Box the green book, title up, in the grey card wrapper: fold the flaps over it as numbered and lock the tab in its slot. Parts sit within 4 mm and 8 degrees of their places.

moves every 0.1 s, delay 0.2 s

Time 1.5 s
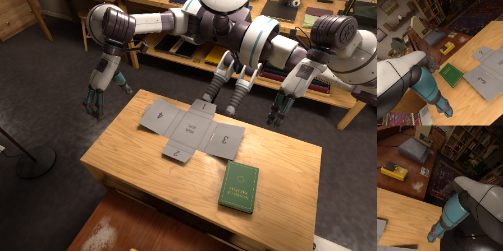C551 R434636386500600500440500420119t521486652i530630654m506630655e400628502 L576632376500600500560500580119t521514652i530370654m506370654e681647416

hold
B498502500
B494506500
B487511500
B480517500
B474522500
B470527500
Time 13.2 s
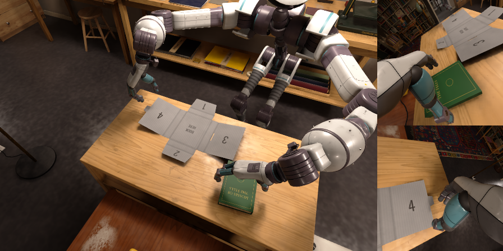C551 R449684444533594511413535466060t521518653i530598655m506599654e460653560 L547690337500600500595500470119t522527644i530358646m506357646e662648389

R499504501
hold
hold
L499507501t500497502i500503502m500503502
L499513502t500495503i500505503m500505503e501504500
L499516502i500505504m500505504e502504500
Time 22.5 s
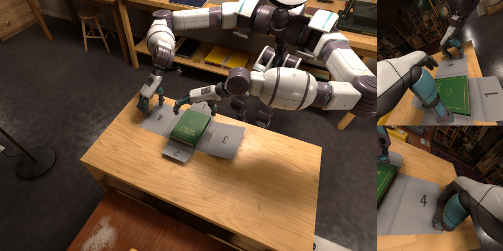C551 R456698439505600497427502431061t522517653i531598655m506599654e460659574 L506678414482598502598518503119t521524646i530360648m506360649e653634390

R494494502509514490500 L505498503501492502500
R494495503509513489500 L503498502501495501500
R494497504509511489500i499500500e501492481 L501499501501497501500e503497500
R496498503508509489500 L501500501500498501500
R497498502507507491500 L501499501500498501500
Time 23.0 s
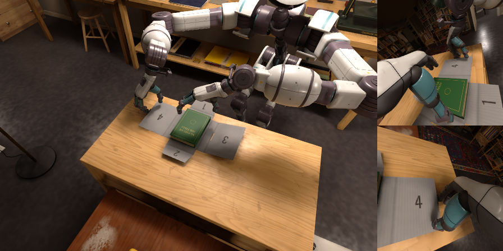C551 R454696441523597509416524452061t522517653i530598655m506599654e460657565 L508677415476597502596523518119t521524646i530360648m506360649e658633390

R501500500504504494500 L501500501
R504500498
R504496498
R503491499
R502488499
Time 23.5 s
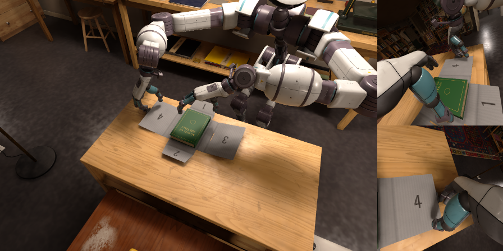C551 R454695441535593514416538462061t522517653i530598654m506599654e461655559 L508677416475597502595524520119t521524646i530360648m506360649e658633390

R501490499
R497495501
R493500503
R494502503
hold
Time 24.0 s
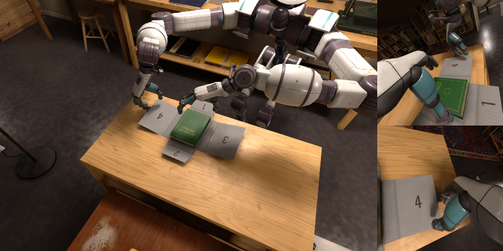C551 R454691441534593514415537462061t522517653i529598655m506599654e461654558 L508677416475597502595524520119t521524646i530360648m506360649e658633390

hold
hold
R500500500
R500498500t500498500i500502500m500502500 L500500501t501499501i500503502m500501501
R499490499t500495500i500506500m500505500 L502500504500497501500t501495503i500507504m500505503
R499481496t500492500i500509500m500508500 L505500508501494502500t500492505i500510505m500508505
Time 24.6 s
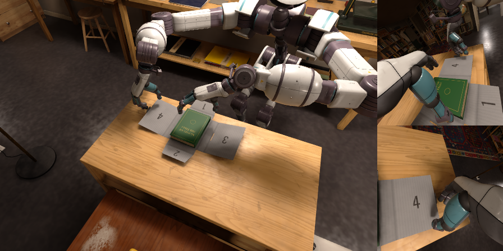C551 R453691442534593514416537462061t522517653i529598655m506599654e460654559 L508677416475597502595524520119t521524646i530360648m506360649e658633390

R498477492t500490500i500510500m500510500e501488489 L509500515502490503500t500490505i500511504m500510504
R499480488500499500500t500490500i500510500m500510500e502488485 L511500520503486505500t500489505i500511503m500511503
R501486479501496501500i500506500e504492477 L513501522503483506500t500489502i500509501m500511501
R506491468501493501500e506493468 L513502523503482506500t500490501i500508500m500510500
R510495457500490500500e509495459 L513503522503483505500t500490501i500509500m500510500
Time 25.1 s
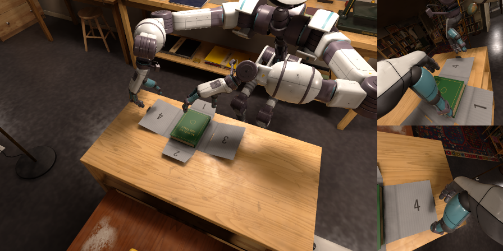C551 R452683439535593514416537461084t521506653i530610655m506610655e461650554 L511677421470596501590528534119t521513652i530374654m506372654e660635390

R513495451500488500500e512494454 L513503520503484505500t500491501i500509500m500510500
R515496448500486501500e515493451 L512503518502485505500t500495499i500510500m500510500e488504501
R517497448500486501500e518494450 L511504517502485504500t500497498i500510500m500511500
R517496449499486501500e520494451 L511505517502485504500t500495499i500511500m500511500
R517498451499486501500e522495453 L512510517503484505500t500492500i500505500m500505500
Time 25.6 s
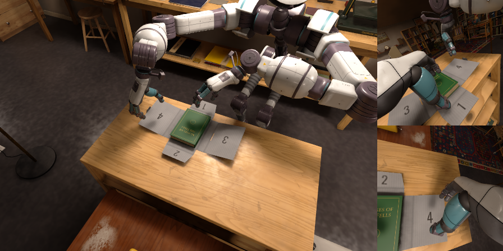C551 R458679417531593522424538447090t521503653i530613655m506613654e466647532 L518678432461592495572534561088t521498654i530390655m506389654e657640389

R517501455499486501500e522495458 L513514517503483505500t500490500i500505500m500505500
R519503458500486500500e524497461 L513516517503482505500t500489500m500504500
R520506459499486500500e524498462 L511519515502483504500t500495500i500506500
R521509459499486501500e526499463 L509520511502485504500t500501500i500501500m500501500
R519512463499487501500e526500464 L507523507502489503500t500499500m500501500
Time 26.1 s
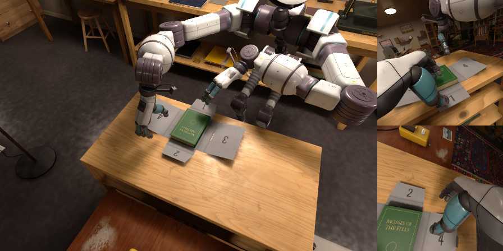C551 R467679393525592529441538429090t521503653i530613655m506613654e478644508 L524682440454588487546537581065t521486653i530401655m506400654e647646390

R517514469500488501500 L504524503501492502500t500495500i500502500m500502500
R514517480499491501500 L503521501500494500500t501485499i500509499m500505499
R510521491499495500500 L501514501500496500500t500499500i500499500m500499500
R506522499499497500500 L499506500m500498500
R505521502
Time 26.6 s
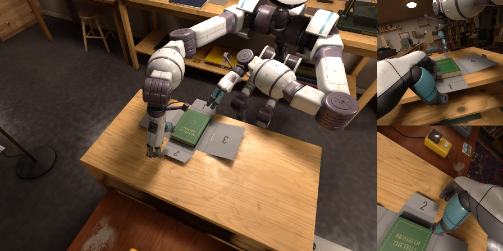C551 R476685376517592534458538418090t521503653i530613655m506613654e491644491 L528693443451585480528537589054t522479653i529406654m506404654e637656392

R503512501 L501501500
R501504500
R500500500
hold
hold
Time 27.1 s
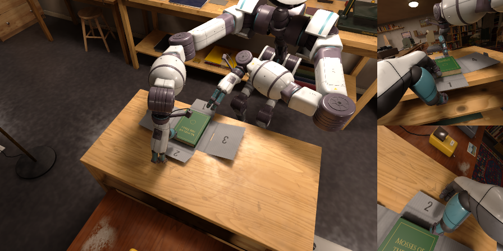C551 R478693376516593534460537416090t521503653i530613655m506613654e490649492 L528694443452585479526537589060t521482653i530402655m506402654e637657393

hold
R502503503 L500501498
R504505507 L500502496
R505505509 L498502494
R505501509 L496501493e503496499
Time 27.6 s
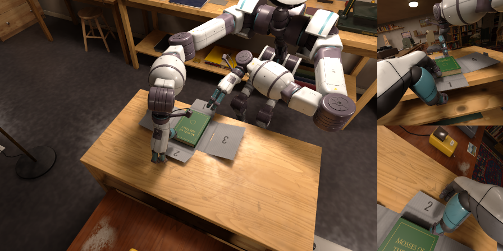C551 R479694377516593534460537416090t521503653i530613655m506613654e489650494 L528695442452585479527537589060t521482653i530402655m506402654e637657392

R505501509 L496500492
R504501509 L496499491
R504500508e494498507 L496496491
R504497508 L495491490
R503492507 L495483489
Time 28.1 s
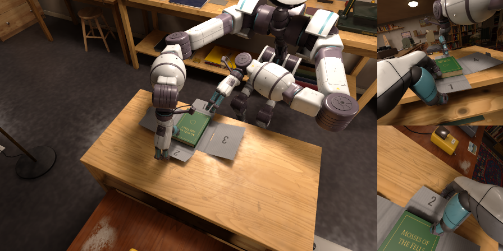C551 R481694381515593533460537416090t521503653i530613655m506613654e485652498 L526695439452585479527537589060t521483653i530402655m506402654e639656392

R503487507i501499500 L494478488e505485498
R504484507 L494478487
R504483508500500499500 L493481485t500499500
R503483510499499497500 L492482482
R502485512498498495500 L490483479e507489499
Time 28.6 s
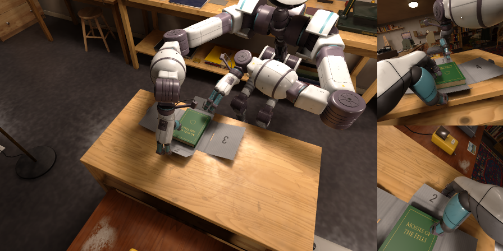C551 R483690385516593533460537416090t521503653i530614654m506613654e483650502 L523687433452585479527537589061t521483653i530402655m506402654e641651391

R502487513497498493500 L489488477t501498500e507490499
R502487514497498492500i499499500 L489492477e507494499
R503489515496498491500 L490497478e506499499
R503489516496498491500 L490499479e505501499
R503493518496498491500i500499501 L491504482500500500500e504504499
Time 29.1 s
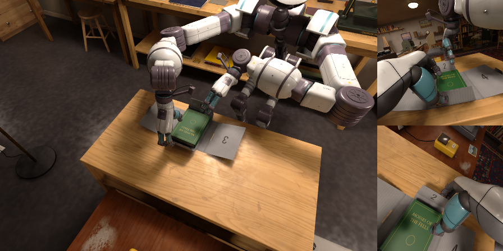C551 R485681392524592530466537413091t521503653i530613654m506614654e477650511 L517679421452585480527536589060t521483653i530402655m506402654e646646390

R503495519495498492500 L492508484t500498499e502505500
R504497520494498492500 L494511488e501506500
R505499520493499492500i500498500 L496511492e501506500
R505502520492499492500 L498511495t499500500
R504505519491499492500 L499511496t499501500
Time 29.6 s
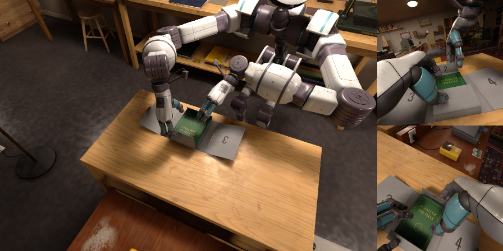C551 R487678400535591523474533409091t521503653i530614655m506614654e471655521 L514682413452586480527536589058t522481653i530402655m506402654e647648390

R504509518489500493500 L499510498
R503511516488501494500i500501500 L499507499t499502501
R504514514488502495500e492521540 L500504501t499503501
R505515512488503496500m500499500e494520538 L500502501t499503501
R505515510489504498500
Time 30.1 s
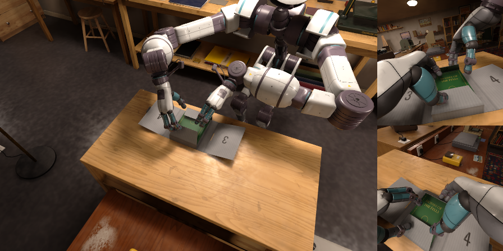C551 R490681409546589506477518404090t521503653i530612655m506614654e466667539 L513687411452585480527536589058t522480653i530402655m506402654e647651390

R504515507490504499500m500498500 Lt499503500
R504515504492504500500
R504513503493504501500
R503510502495504502500
R502507501496503502500
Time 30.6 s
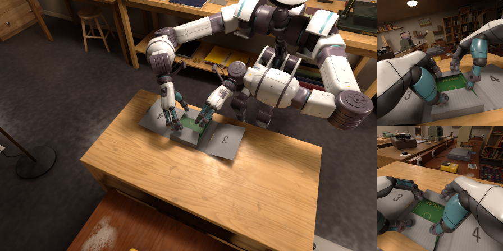C551 R492688413547587486472500404090t521503653i530613655m506614654e464676556 L513687412452585480527536589060t521482653i530402655m506402654e647652390

R501505500
Lt500501500
Rm499499500 Lt500499500
hold
L500499499t500501500i500498500m500498500
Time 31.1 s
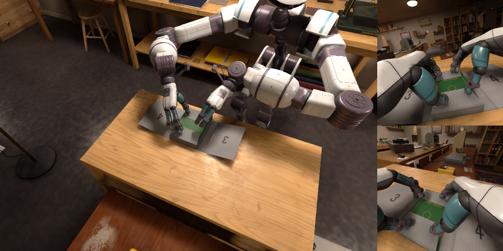C551 R492690413545587478468493406090t522503653i530613655m506613654e464678560 L513687412452585480527536589061t521484653i530402655m506402654e647652390

Rm499499501 L503493498t500505500i500494500m500494500
L506486497t500508500i500491500m500491500e507490499
L511485493500500501500t501510500i500490500m500490500e515490498
Rt499500500 L517489488501499502500t501510500i500491500m500491500e524495497
L529494478504498505500e540503498
L539497470505497508500t500503500e559508498
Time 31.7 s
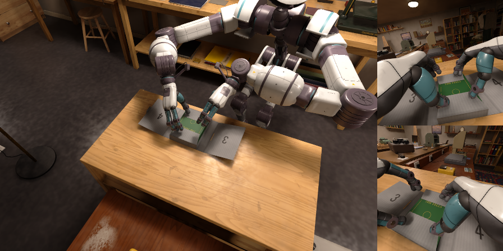C551 R492690413545587478468493406090t522503653i530613655m506613655e464678560 L517682409451585480526536590084t521494653i530390655m506390654e653649389

L546500464506496510500i500499500e568511502
Rm498500500 L548502465507495511500e570512506
R500503498 L547502465506495511500e570511510
L547504466505496510500e569509514
L547506466505496510500e567508518
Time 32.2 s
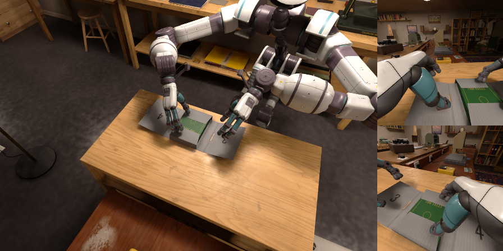C551 R493690413544587478468492406090t521503653i530613655m505613655e464678560 L537681394439578484514531594089t521497653i530387655m506387654e680652390

Rm499501500 L547509468505496510500e562508522
L541512473504497509500e553507522
L533515479502497506500e541505518
Rm500502500 L520522487501498503500e524505511
L508526495
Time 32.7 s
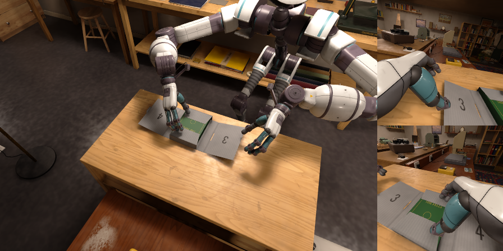C551 R493690413544587478468493406090t521503653i530613655m505613654e464678560 L562685377427567485503525597089t521497653i530387655m506387654e716657401

L499522499
L493514503
Rt499501501 L482506508500500500500
L472500513
L467492515e464502485
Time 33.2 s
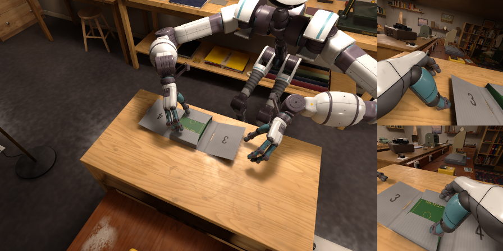C551 R493690413544587478468493406090t521503653i530613655m506613654e464678560 L561694377427566485502524597089t521497653i530387655m506387654e715661401

Rt500499500i500501500 L467485515e464497485
Rt500505500i500498500m500498500 L467483515e461499487
Rt500512500i500493500m500495500 L468486515e462500488
Rt501518500i500489500m500493500 L469489514e463500490
Rt500513500m500495500 L471491514e466499491
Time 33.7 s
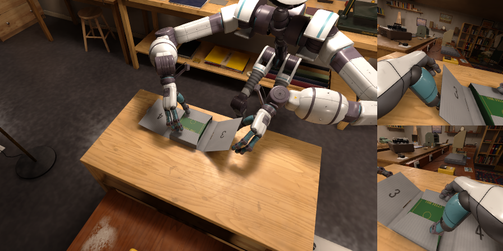C551 R492690413545587478468493406087t522505654i530612655m506613654e464678560 L546688385427566485502524597089t521497653i530387655m506387654e700662395

Rt499503500i500499500m500498500 L473487513e467497493
Rt499494500i500504500 L474486512e468496494
Rt499491500i500506500m499501501 L473487512e466496495
Rt499491500i500505500m499502501 L472490513e465499496
Rt499492499 L472494513e466501497
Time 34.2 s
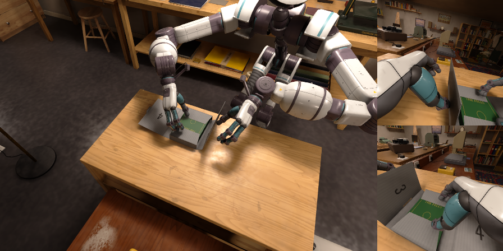C551 R492690413544587478468493406072t522516654i530606655m506610654e464678560 L531682391427567485502524597089t521497653i530387655m506387654e682661391

Rt499494499i500503500m500502500 L474499512t501501499e469501498
R500502499 L479503510e475502499
R500501499t500497500 L485504507e482503500
R499500500 L490505504t501501500e489503500
R498500501t500498500i500501499 L494505503
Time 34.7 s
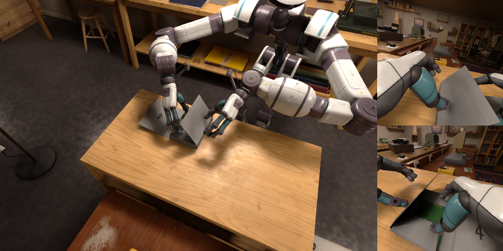C551 R492690413545587478468493406084t522507653i530611655m506611654e464678560 L518680398427567485502524597089t521497653i530387655m506387654e666660390

R496500502 L496506502
R493500503i500501500 L496506502
R490500504t499499500 L495507502t500501501
R488499505 L495508502
R485497507t499499500 L496509502
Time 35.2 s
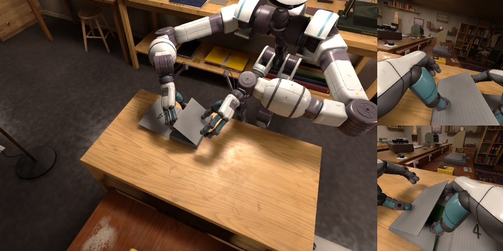C551 R490690414545587479468493406087t522505653i530612655m506612654e464678561 L516683399427567485502524597089t522497653i530387655m506387654e662662390

R479494510499501500500 L496510501
R468492516497504499500t500499500i501501500m500501500e498496524 L496511501
R459491522494509497500e498495536 L497510501t498503499
R455493527491513496500e499496546 L498506501
R455495530490515495500 L499504501
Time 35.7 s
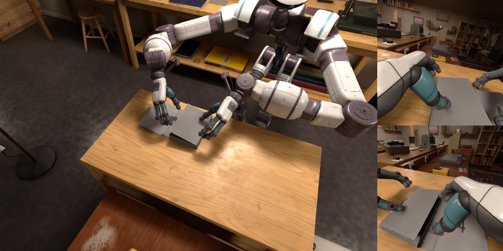C551 R478687419545586474463491407089t522503653i530613655m506613654e463677567 L514686400427567486502524597089t522497654i530387655m506387654e660664390

R455499533490516495500 L500502500
R456502535489517495500
R457505536489517496500
R458506535490516496500 Lt498501500
R466507528492512496500e508491537
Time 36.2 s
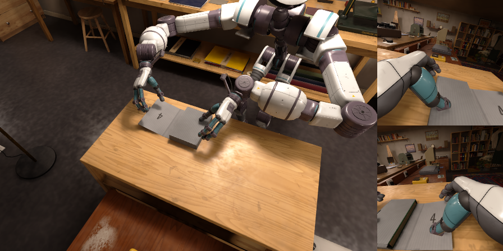C551 R454686435540575447438480424090t522503653i530613655m506613654e464676593 L514688400427567485502524597090t522498653i530387655m506387654e660666390

R476510520495508498500e506492525 Lt498501500
R486518511497504499500e504498514
R494525506 Lt497500500
R497519502
R499506500
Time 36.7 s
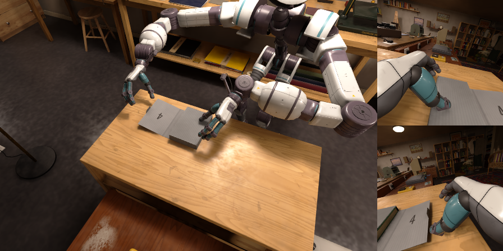C551 R441691446534566433426476438090t522503653i530613655m506613654e468672610 L514688400427566485502524597090t522498653i530387655m506387654e660665390

hold
hold
R504504494
R507507487 Lt497499499
R506507482
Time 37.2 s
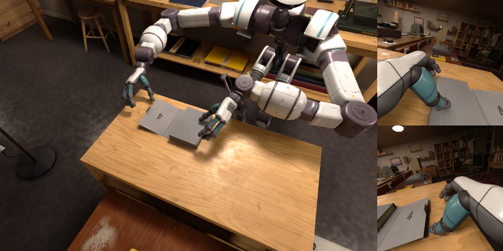C551 R440695446534566433426475438090t522503653i530613655m506613654e469673610 L514688400427567485502524597090t522498653i530387655m506387654e660666390

R502502482
R503499482
R508496482t499500500 Lt497499500
R518490483
R526485484 Lt497499501
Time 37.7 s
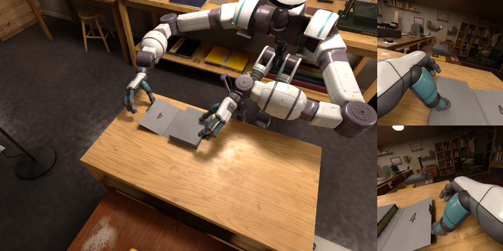C551 R444696436534566434426476437090t522503653i530613655m506613654e467679601 L514688400427567485502524597090t521498653i530387655m506387654e660666390

R530485485
R531487485e498503487
R531489485
R529490485
R527489487
